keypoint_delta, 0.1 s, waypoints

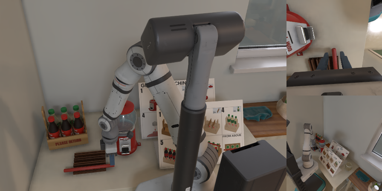R -134 883 824, 0 100 0, 16 0 -99, 34. Base. Camera 943, 1 54 84, 100 -1 0

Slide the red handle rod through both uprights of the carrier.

R505508501501501499501501499 B499500500
